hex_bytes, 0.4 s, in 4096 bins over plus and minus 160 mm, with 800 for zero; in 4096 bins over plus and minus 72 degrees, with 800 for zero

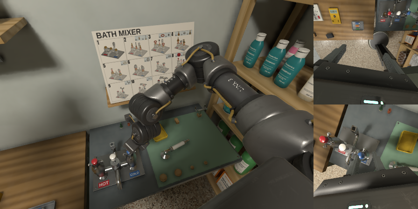R -105 570 344, -35 90 26, 60 0 80, 38. L -400 231 104, 0 100 0, 100 0 7, 110. Base. Head -27 43. Camera 762, 0 69 73, 100 0 0

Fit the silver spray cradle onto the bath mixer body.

5EEC357867AA7D18BD311800800800800800800000800800800800800
